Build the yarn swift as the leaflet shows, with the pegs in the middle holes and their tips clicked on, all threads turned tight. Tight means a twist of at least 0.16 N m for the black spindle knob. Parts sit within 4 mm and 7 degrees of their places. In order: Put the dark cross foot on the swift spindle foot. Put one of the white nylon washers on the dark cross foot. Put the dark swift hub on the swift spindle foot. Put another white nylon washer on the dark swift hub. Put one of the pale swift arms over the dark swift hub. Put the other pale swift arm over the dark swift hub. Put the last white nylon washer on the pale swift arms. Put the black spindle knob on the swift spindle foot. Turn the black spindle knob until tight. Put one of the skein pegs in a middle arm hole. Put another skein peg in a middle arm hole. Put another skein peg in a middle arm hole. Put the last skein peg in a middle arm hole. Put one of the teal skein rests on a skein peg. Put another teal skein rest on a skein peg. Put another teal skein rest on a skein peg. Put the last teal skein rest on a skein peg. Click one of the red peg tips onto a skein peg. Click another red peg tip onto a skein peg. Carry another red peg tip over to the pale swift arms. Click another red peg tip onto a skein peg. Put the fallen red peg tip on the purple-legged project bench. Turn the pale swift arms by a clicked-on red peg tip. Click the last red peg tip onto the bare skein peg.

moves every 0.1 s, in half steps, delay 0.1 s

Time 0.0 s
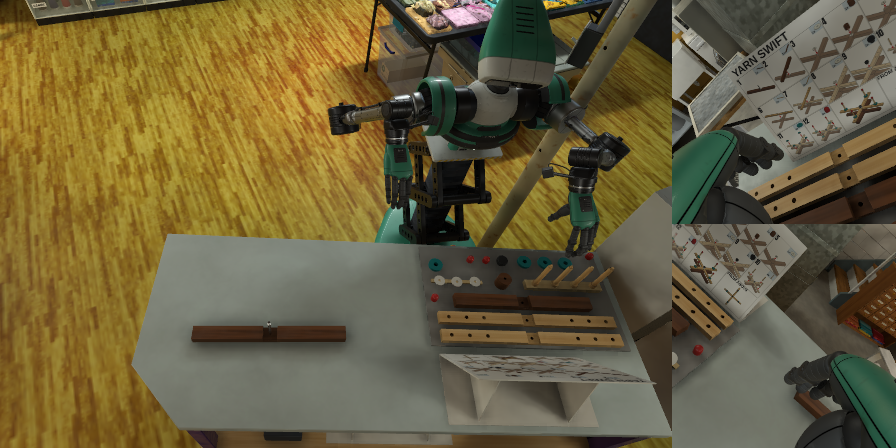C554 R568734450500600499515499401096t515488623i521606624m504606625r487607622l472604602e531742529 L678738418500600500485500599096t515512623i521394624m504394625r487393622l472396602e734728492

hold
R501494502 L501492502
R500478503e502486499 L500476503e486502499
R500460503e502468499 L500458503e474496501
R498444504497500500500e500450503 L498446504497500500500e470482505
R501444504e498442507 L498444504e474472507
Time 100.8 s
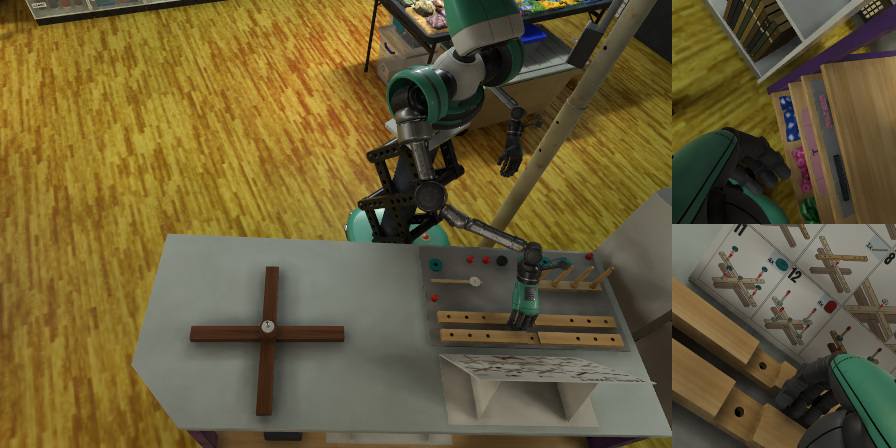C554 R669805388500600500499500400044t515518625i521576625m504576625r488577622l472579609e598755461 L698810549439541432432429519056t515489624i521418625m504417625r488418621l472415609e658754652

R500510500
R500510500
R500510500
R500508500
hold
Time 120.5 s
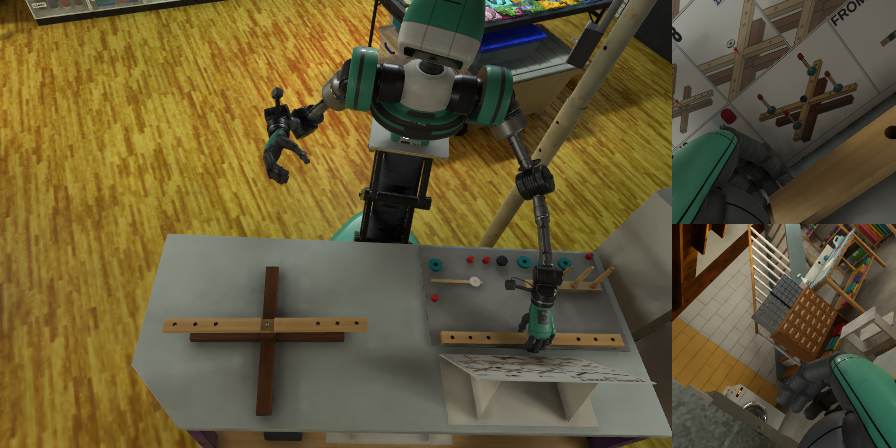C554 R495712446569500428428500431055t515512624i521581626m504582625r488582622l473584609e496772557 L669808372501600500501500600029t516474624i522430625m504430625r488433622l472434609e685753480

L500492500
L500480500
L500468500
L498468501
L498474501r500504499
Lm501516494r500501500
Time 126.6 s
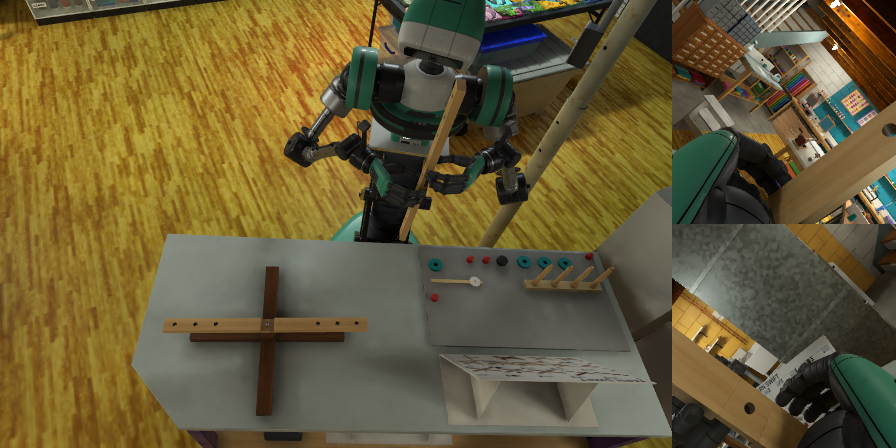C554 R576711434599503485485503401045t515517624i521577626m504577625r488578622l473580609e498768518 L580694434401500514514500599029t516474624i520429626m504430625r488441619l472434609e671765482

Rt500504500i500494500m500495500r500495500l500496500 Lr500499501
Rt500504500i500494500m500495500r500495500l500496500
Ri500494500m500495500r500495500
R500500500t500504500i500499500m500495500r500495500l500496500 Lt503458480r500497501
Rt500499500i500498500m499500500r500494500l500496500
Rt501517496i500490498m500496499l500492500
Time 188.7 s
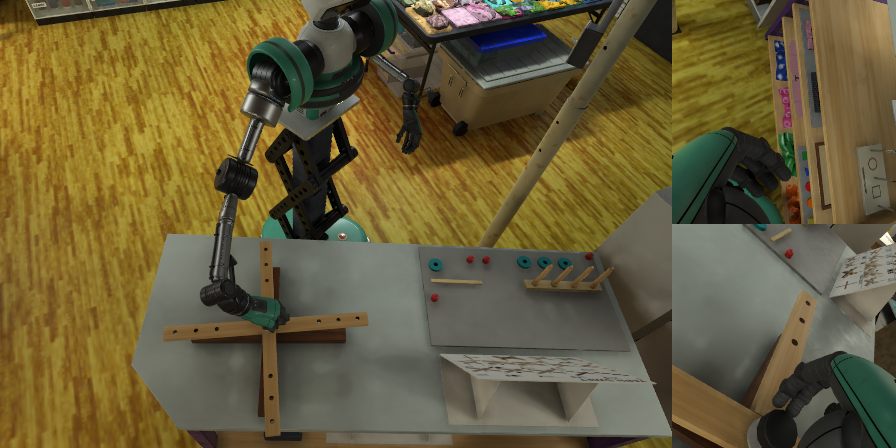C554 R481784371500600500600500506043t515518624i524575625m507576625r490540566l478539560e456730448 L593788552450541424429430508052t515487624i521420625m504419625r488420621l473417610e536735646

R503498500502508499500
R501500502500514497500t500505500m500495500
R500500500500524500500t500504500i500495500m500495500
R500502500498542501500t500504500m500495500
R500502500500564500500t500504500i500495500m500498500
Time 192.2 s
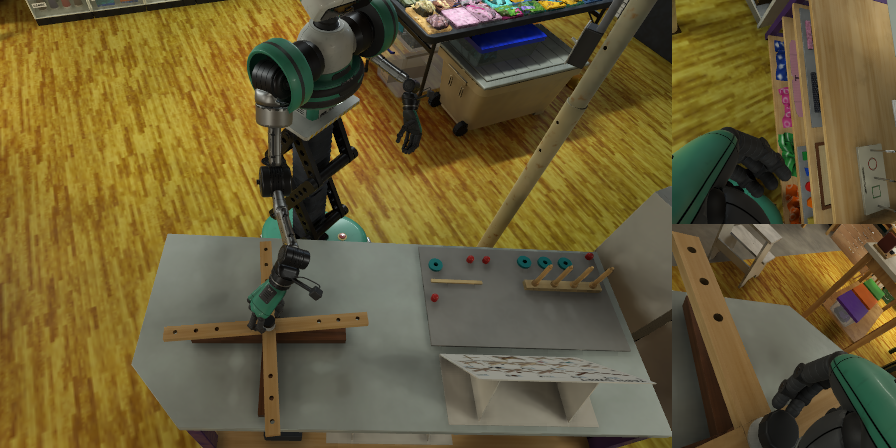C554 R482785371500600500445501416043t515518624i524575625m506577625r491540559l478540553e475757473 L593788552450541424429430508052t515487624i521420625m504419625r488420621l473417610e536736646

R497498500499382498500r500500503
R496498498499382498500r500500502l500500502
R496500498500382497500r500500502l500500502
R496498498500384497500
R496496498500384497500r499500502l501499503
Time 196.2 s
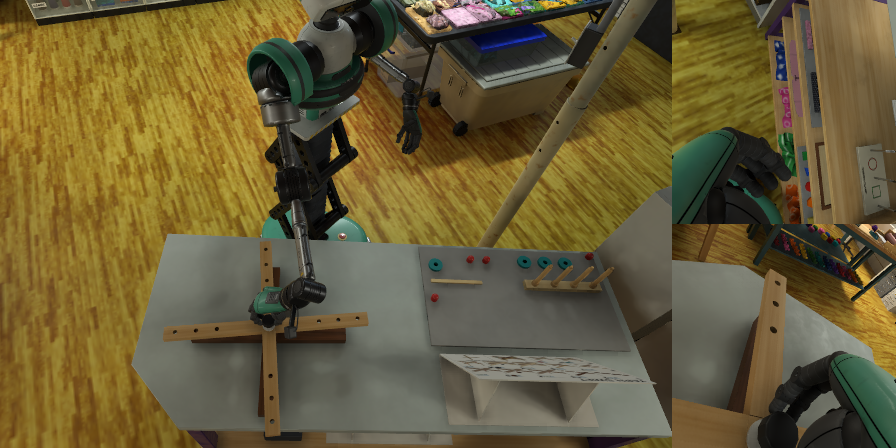C554 R482785371500600500404500527027t514526624i524567625m506569625r490542556l478542551e495735449 L593788551450541424429430508052t515487624i521420625m504419625r488420621l473417610e536735646

hold
hold
R501498502500500500500
hold
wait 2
R501498502500490497500t501515497i498492498m500491497r500501500
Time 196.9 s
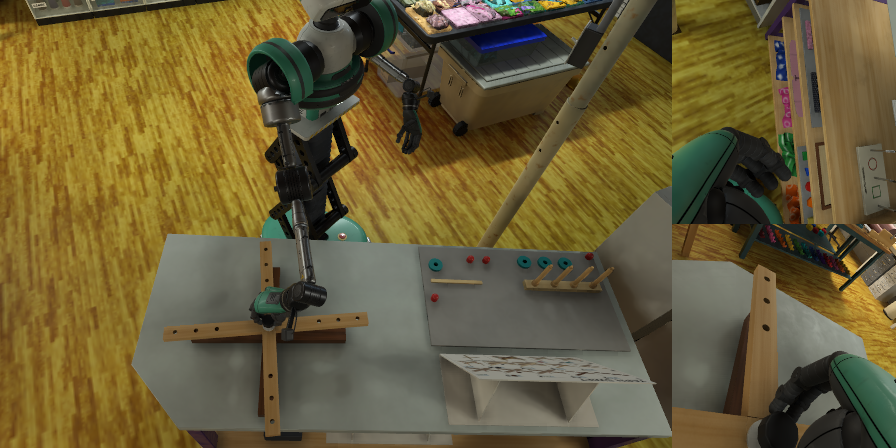C554 R482785371499600499404499529027t514526624i524567625m506569625r490542556l478542551e495734449 L593788551450541424429430508052t515487624i521420625m504419625r488420621l473417610e536736646

R503498503500476497500t500506499i499497499m500496499
R503498503502454499500t500499500i500501500m500501500r500499500
R501500502502432499500r500499500
R501502502502408499500t499498500i500501500m500502500
R500502500500392500500t499498500i500501500m500502500
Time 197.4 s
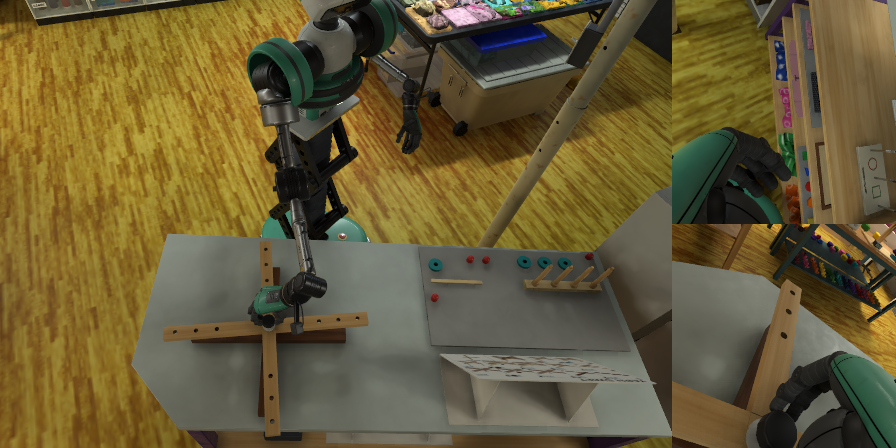C554 R482785371500600500400500493031t515524624i524570626m506570626r490542556l478542551e490747459 L593788552450541424429430508052t515487624i521420625m504419625r488420621l473417610e536735646

R500502500500382500500t499495500i500504500m500504500
R500500500500382500500t500495500i500506499m500506499r500498503l500499501
R498500501499382498500m500504499r500499506l500498505e406528556
R497500500499382498500i499503500m500502500l500498504
R497500500500382497500t500499500i499500500r500500504l501499506
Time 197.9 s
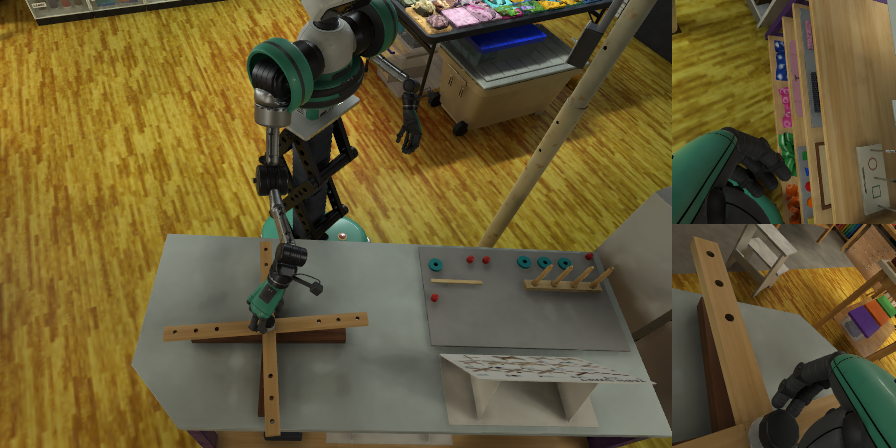C554 R482785371500600500454500411042t515519624i524576625m506576625r490540560l478540553e469757474 L593788552450541424429430508052t515487624i521420625m504419625r488420621l473417610e536735646

R496498498500382497500
R496498498500382497500r500500502l501500504
R496498498500382497500r500500502l500500502
R496498498500382497500r500500502
R496496498500382497500r500500502e473444433
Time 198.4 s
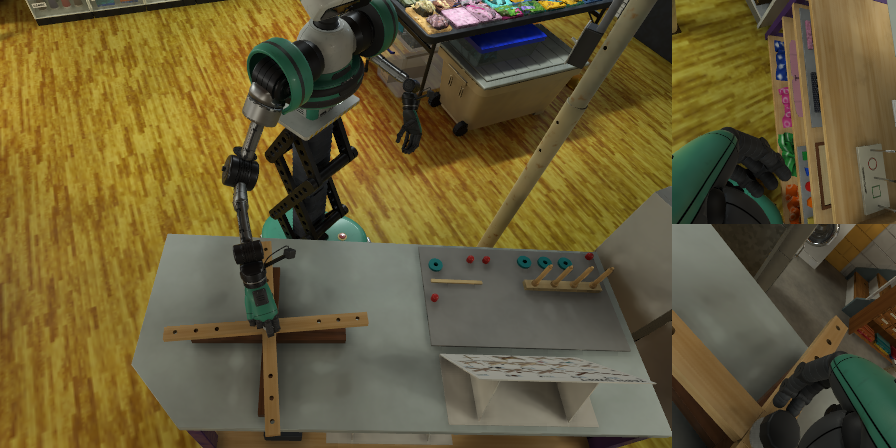C554 R482785371499600500554501416043t515518624i523576625m506576626r490540564l479539559e449748470 L593788552450541424429430508052t515487624i521420625m504419625r488420621l473417610e536735646

R497496497500382497500
R500496497502386496500
R499494496500404497500
R496494498500428497500
R496496501502458499500
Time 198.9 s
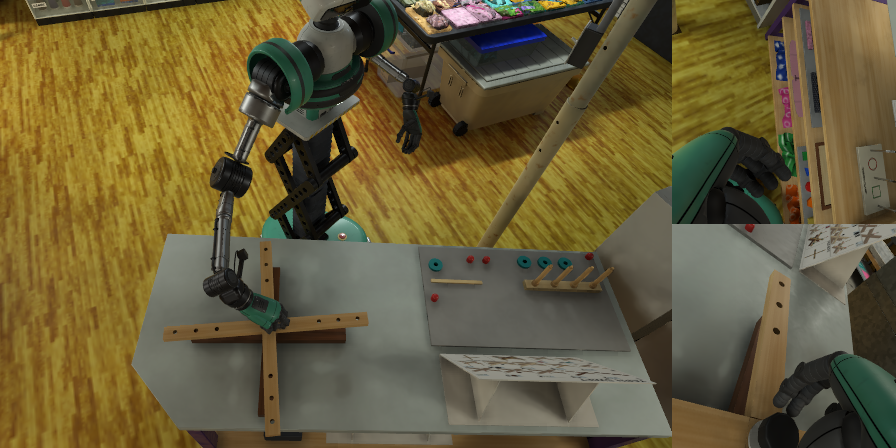C554 R482785371500600499600500494043t515518624i523576625m506576626r490540566l479539559e454732450 L593788551450541424429430508052t515487624i521420625m504419625r488420621l473417610e536736646

hold
hold
hold
R499498498500504500500t500502500i500498500m500497499
R500498497500510500500t500504500i500496500m500495499
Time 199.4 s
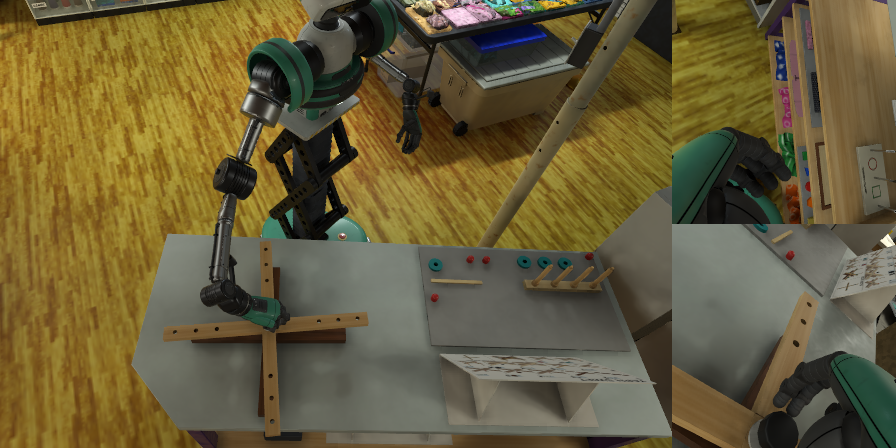C554 R481785371500600500600500506043t515518624i523576625m506576626r490540566l479539559e455730448 L593788552450541424429430508052t515487624i521420625m504419625r488420621l473417610e536736646

R502500499500516500500m500495500
R501502502500524500500t500504500i500496500m500496500
R500500503500542500500t500503500i500496500m500496500
R500502503500564500500t500503500i500496500m500495500
R498502501500588500500t500503500i500496500
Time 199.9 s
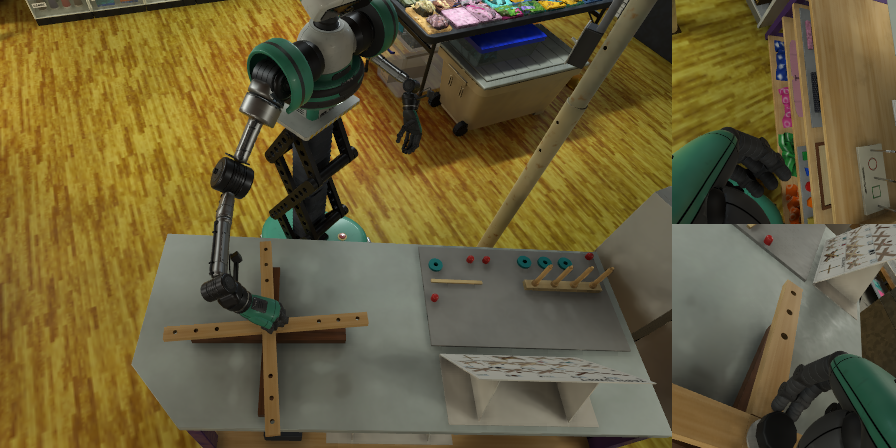C554 R481785371500600500599500487032t515523624i523570625m506570625r490540566l479539559e452734453 L593788551450541424429430508052t515487624i521420625m504419625r488420621l473417610e536736646

R500502500500606500500t500499500i500501500m501500500e485564583
R500502500500616500500t501507499i500498500m500497499r500500499
R500502500500618500500t502515497i499494499m500493497r500500497l500500497e521554567
R500500500498616501500t502519495i499491498m499490496l501500497
R503500500498616501500i499490497m499490496r500500497
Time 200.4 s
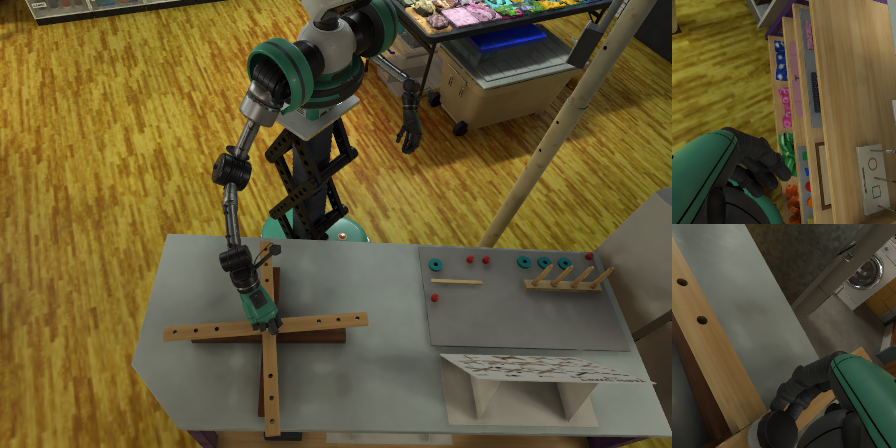C554 R481785371501600500552500414029t515526624i524569625m507570626r490540565l479539559e449749471 L593788552450541424429430508052t515487624i521420625m504419625r488420621l473417610e536736646

R502502499501618502500t502518495i499489497m499488496r500500497l501501498
R502500499501618502500l500500498
R502500499501618502500m500489497r500500497l500500498
R502500499500618503500r500500497l500500498
R502500499500618503500
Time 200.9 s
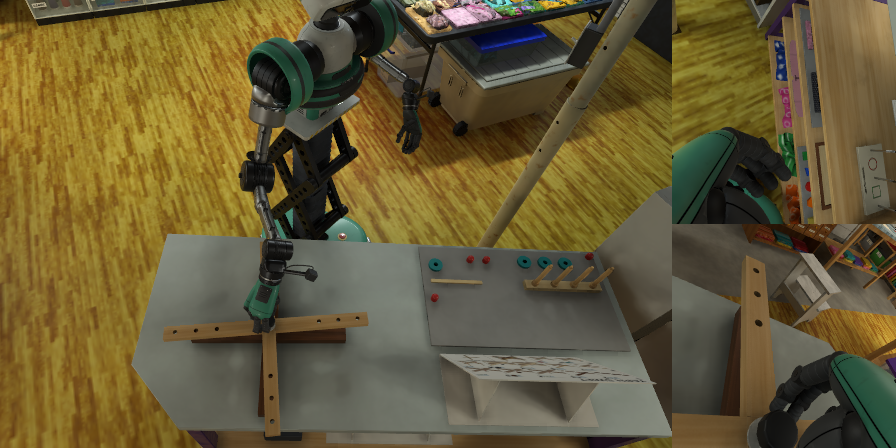C554 R481785371501600500445500417028t515526624i524568625m506569625r490540560l479540554e473756471 L593788552450541424429430508052t515487624i521420625m504419625r488420621l473417610e536735646

R502498499501618502500t501519495r500501498l500501498
R500498500503618500500
R500498500503614500500
R500498500501598502500r499501499l500501499
R501496502501574502500
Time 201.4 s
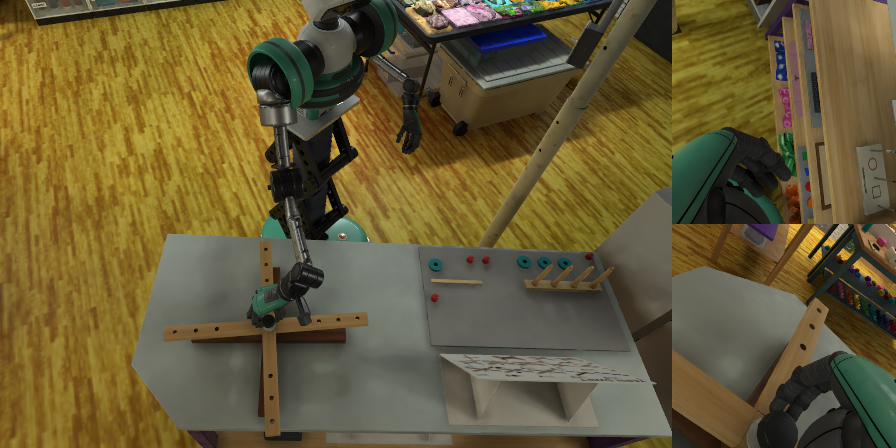C554 R482785371501600499400501503028t514526624i524568625m506569625r491541558l479541552e493741453 L593788551450541424429430508052t515487624i521420625m504419625r488420621l473417610e536735646

R501496502501542502500
Rt503519494r500501499
hold
hold
hold
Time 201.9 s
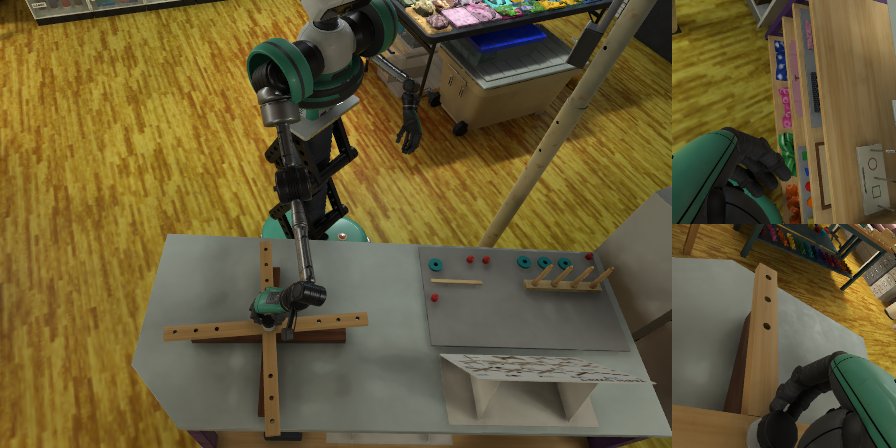C554 R482785371500600500404500528028t514526624i524568625m506569626r490542556l478542551e495735449 L593788551450541424429430508052t515487624i521420625m504419625r488420621l473417610e536735646

R500498500500490500500t502514496i498492498m500492497
R500498500500478500500t501505499i499497499m500497499
R501498502500458500500t500499500i500501500m500501500
R501498502500436500500t499499500i501501500m500502500
R501500502500410500500t499498500i501502500m500502500
